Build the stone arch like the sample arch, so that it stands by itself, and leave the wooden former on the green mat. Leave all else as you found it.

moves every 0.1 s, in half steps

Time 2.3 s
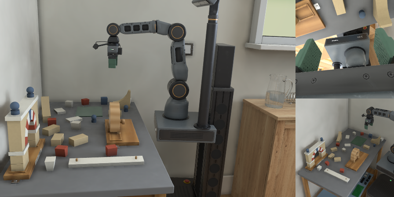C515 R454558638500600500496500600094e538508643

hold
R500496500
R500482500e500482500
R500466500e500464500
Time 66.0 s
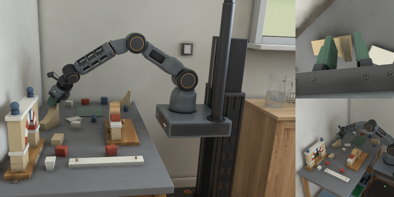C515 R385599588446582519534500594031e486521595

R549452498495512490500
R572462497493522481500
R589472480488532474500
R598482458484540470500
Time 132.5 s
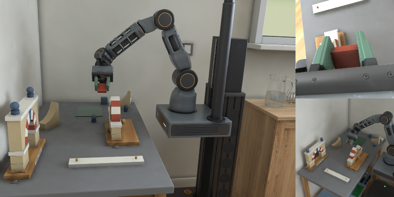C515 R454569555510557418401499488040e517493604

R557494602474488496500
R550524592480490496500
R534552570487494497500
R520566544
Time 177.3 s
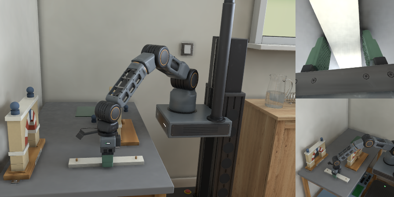C515 R468626491500600500482500598057e508532550

hold
R500500500500500500460
R500500500500500500460
R500500500500500500460
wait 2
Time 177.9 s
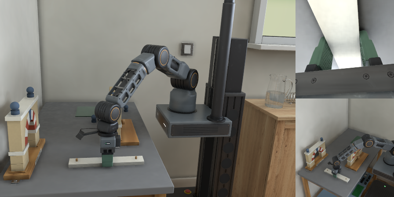C515 R468626491500600500482500598048e508532550

R500500500500500500460
R500500500500500500490
R500500500500500500490
R500500500500500500490
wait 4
R495480496500502500500
R488456492500506500500
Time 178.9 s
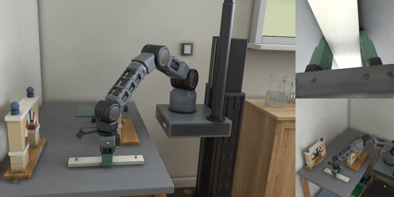C515 R467624490500600500483500599048e508532550

R472428489500516500500
R461410493500526500500
R454396510500536500500
R455390533500544500500
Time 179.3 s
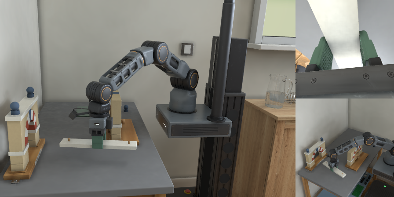C515 R459605491500600500504500600048e507528553

R463392555499548502500
R469400572500552500500
R477408584500554500500
R482416593500556500500
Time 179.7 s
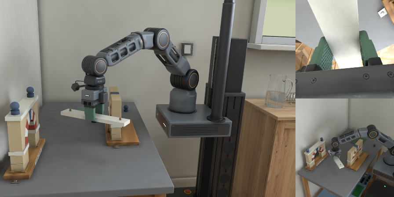C515 R453585506500600499541501591048e508515564

R490424600500556500500
R494432607501556498500
R500440612501556498500
R506446614500556500500
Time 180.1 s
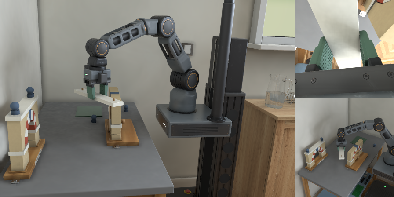C515 R452572528500600499574501567048e514501579

R512456617502554501500
R519466621503552500500
R529480619501548498500
R536494611500542500500
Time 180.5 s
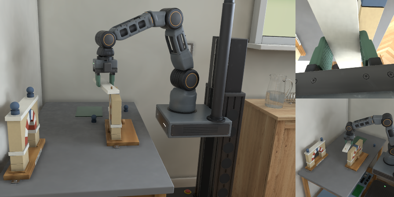C515 R457566553500600499594501535048e525492593

R540510594500534500500
R540522572501526498500
R533530547501516498500
R520530526500508500500
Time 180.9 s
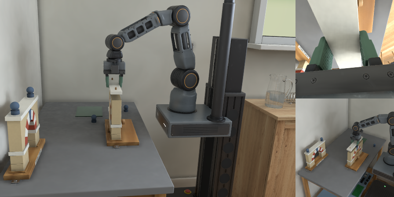C515 R465571566500600499598500519048e534488601

R509518511500504500500
hold
hold
hold
R498506499
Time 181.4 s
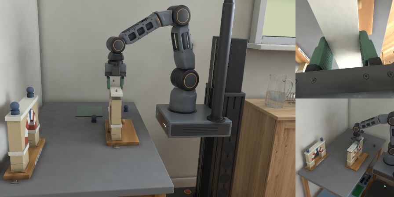C515 R465573567500600499598500518048e534488601

R500514500
R500518500
R500514500
R500508500
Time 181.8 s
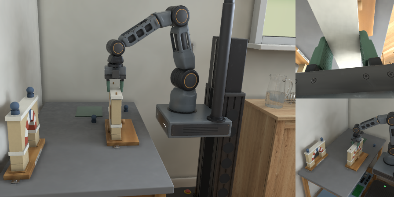C515 R465576567500600499598500518048e533488600

R500506500500500500514
hold
hold
hold
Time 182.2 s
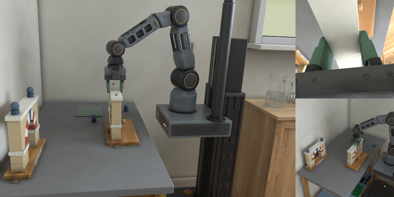C515 R465577567500600500598500518051e532489600

hold
hold
hold
hold
R500472500
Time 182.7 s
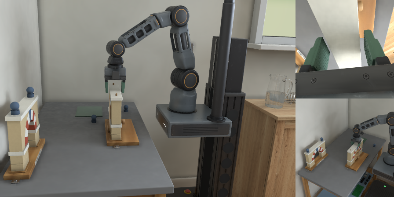C515 R465577567500600499598500518062e532489600

R500444506498500499480
R502428525497500500500
R503432551496500499500
R507452583496500499500
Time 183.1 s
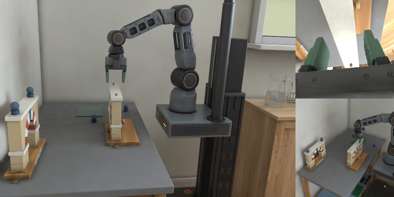C515 R465564572500600497598500518061e539487604

R509480606494500498500
R508508619493500499500
R508524619493500499500
R509536617493500499500
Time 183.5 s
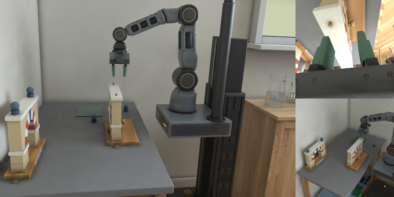C515 R467563595501600492598501518042e546486608

R508544616491500498500
R508552616493500496500
R506558612494500498500
R507562607493500499500
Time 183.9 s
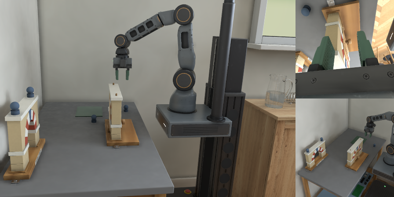C515 R469573619502599486598500518042e542487610

R509568606491500498500
R508572603491500498500
R507576599493500499500
R506584593496500499500
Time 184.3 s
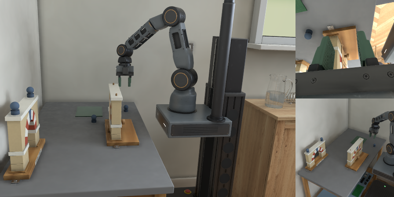C515 R471587640503598479598501518042e530489619

R506590585496500499500
R506590566496500499500
R503584548496500499500
R503572527
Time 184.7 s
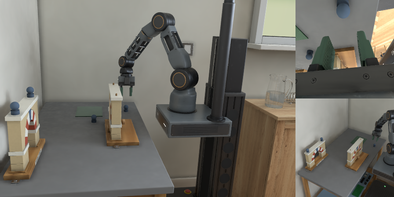C515 R472605654504597475598501518042e518497632

R502556510
R502532501
R500512500500500500500
hold
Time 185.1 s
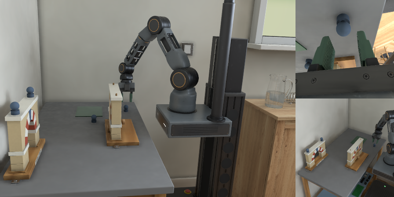C515 R472613655504597475598500518042e514500636

hold
R500520497
R500538494
R500544494
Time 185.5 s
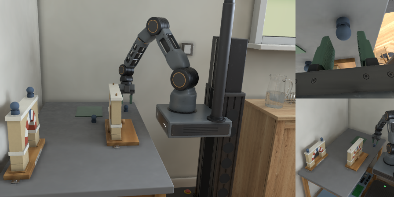C515 R472616655504597474598500518042e512502637

R501540496
R501532496
R500522497500500500460
R501512498500500500460
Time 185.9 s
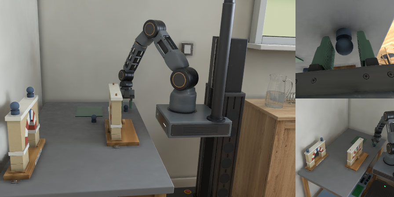C515 R472623654504597474598500518042e508505639

R500506500500500500460
hold
hold
R500500500500500500465
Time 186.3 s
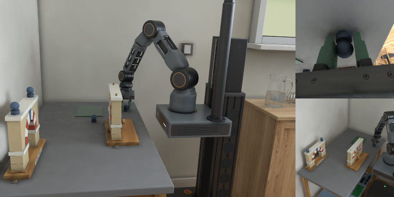C515 R472624654504597474598500518028e508506639

hold
hold
hold
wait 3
R500474497
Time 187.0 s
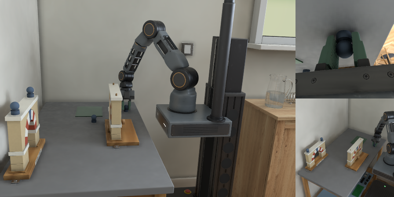C515 R472624654505597474598500518026e508506639

R498446493
R495416475
R491400455
R489392437
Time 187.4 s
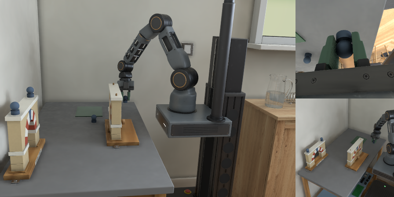C515 R471606647504597475598500518026e516497631

R487392427
R485394420
R484398415
R483402410
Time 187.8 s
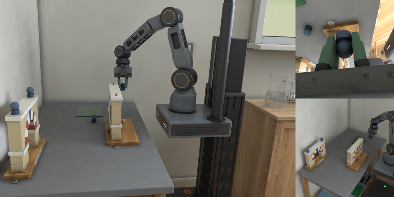C515 R468584631504597475598500518026e529490618

R481404406
R479408402
R479414399
R480426398
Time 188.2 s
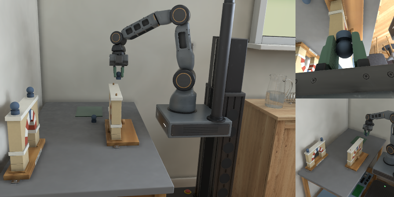C515 R464566610504597475598500518026e538487611

R481442401
R483474413
R484506430
R489532458
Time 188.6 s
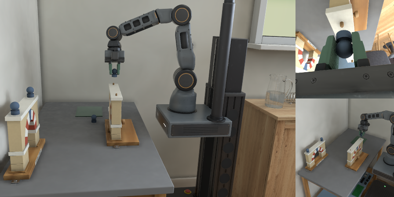C515 R461562594505597474598500518026e539487608

R495540482
R500528497
R500512500
R500502500
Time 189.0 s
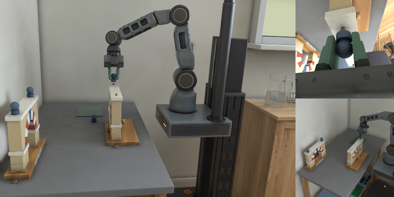C515 R460567593505596474598500518026e536487608

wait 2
R500502500
R500506500
R500508500
R500508500
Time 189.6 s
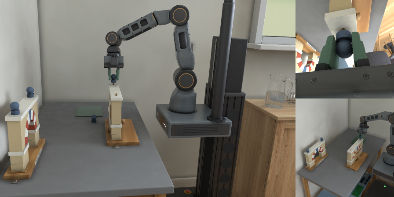C515 R460568593504596474598500518026e536487608

R500506500
R500506500
R500508500
R500510500
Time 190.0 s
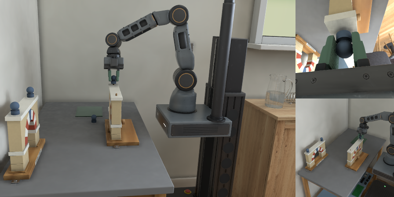C515 R460569593505596474598500518026e535488608

R500508500
R500506500
R500504500
hold
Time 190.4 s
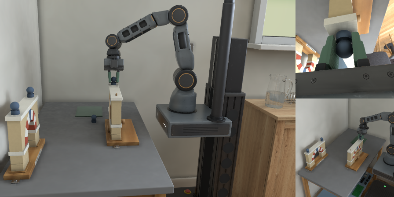C515 R460571593504596474598500518026e535488608

hold
hold
R500500500500500500516
hold
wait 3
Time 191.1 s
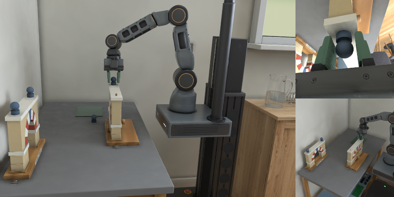C515 R460571593505596474598500518040e535488608

hold
R500484503
R499458507
R496426510
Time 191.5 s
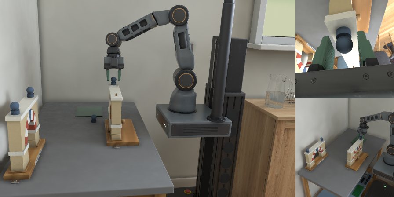C515 R460567593504596474598500518042e536487608

R496402510
R491386511
R484380512
R471390515
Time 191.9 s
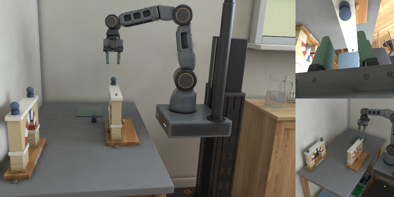C515 R459548595504596474598501518042e540487609

R459410517
R447448518
R438492520
R438540520
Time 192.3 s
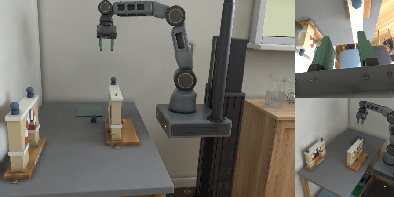C515 R449533599504596474598500518042e530489609

R442582518
R453606512
R462618510
R473622506
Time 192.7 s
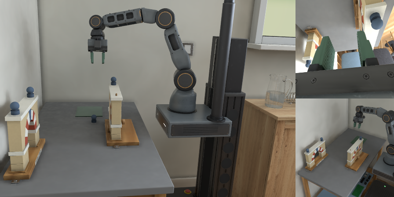C515 R438552602505596474598500518042e519492610

R480626504
R485624502
R489624504
R493624502
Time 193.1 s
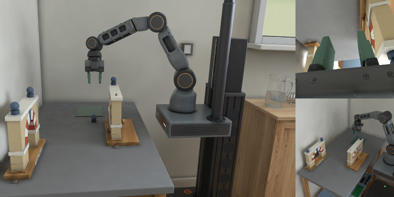C515 R435578603505596474598500518042e509497611

R494622500
R497616497
R500604497
R501584496
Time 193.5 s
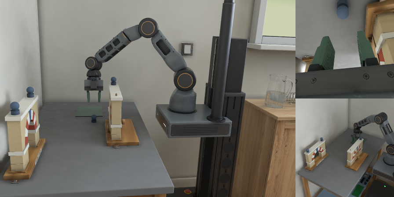C515 R434603603505596474598500518042e499505612

R501566496
R501544496
hold
R500502500
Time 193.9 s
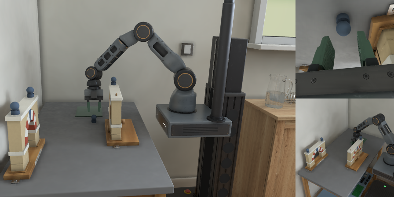C515 R434613602505596474598500518042e495509612

hold
hold
R500518497
R501538496
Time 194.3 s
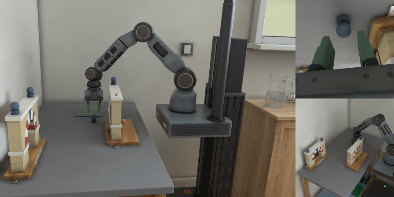C515 R434615602504596474598500518042e494509612

R501546496
R501540496
R500530497
R500522497500500500460
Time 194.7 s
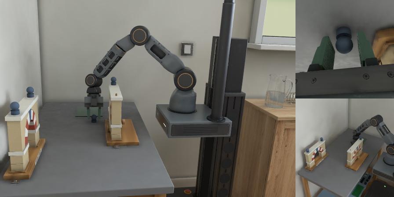C515 R434623601505596474598500518042e490513612

R501512498500500500460
R500506500500500500460
R500502500
hold
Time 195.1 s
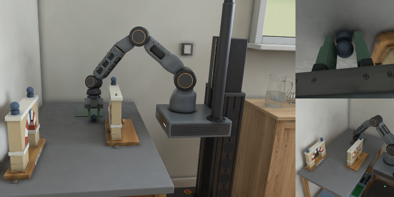C515 R434624601505596474598500518028e489514612

R500500500500500500468
hold
hold
hold
R496486499
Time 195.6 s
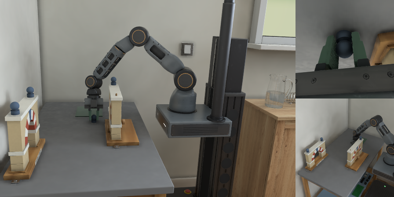C515 R434624601505596474598500518026e489514612

R488470492
R474456478
R465450461
R468436443
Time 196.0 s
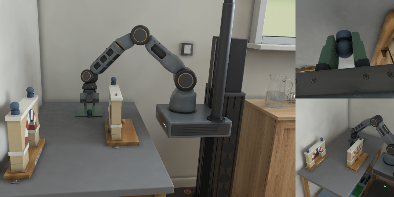C515 R428614595505597474598500518026e491513609

R479420426
R496414417
R508414414
R523416413
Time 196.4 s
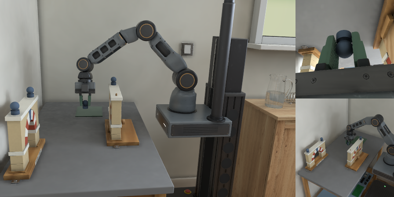C515 R428597578504597474598500518026e497507602

R532418414
R540422415
R544424416
R551426417
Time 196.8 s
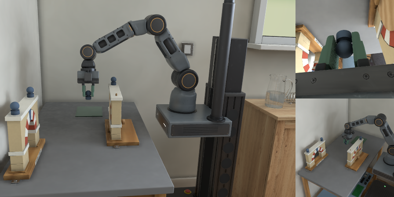C515 R437580560504597474598500518026e507500597

R560428419
R567434423
R574438427
R583448435
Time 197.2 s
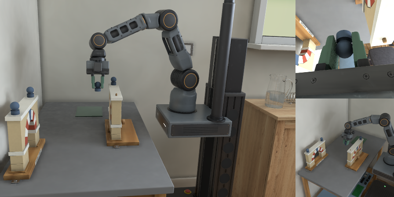C515 R451567544504597474598500518026e519494594

R589462447
R586482469
R573500487
R550516501
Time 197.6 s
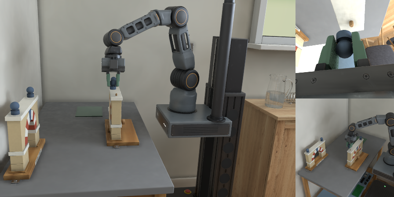C515 R468564538504596474598500518026e531490596

R529522504
R511516502
hold
hold
R499500502
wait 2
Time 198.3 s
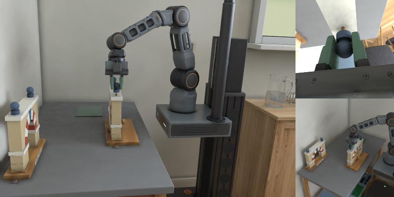C515 R470567539505596474598500518026e533489597

R500502500
R500506500
R500508500
R500506500
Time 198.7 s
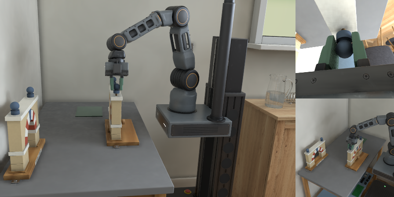C515 R470568539505596474598500518026e532489597

R500506500
R500506500
R500508500
R500510500
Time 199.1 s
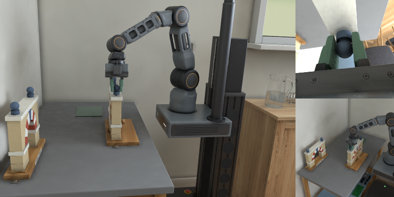C515 R470569539505596474598500518026e532489596

R500508500
R500506500
R500504500
hold
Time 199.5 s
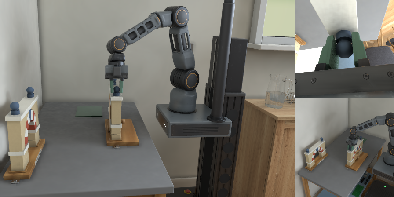C515 R470571539505596474598500518026e531489596

hold
hold
R500500500499500502516
hold
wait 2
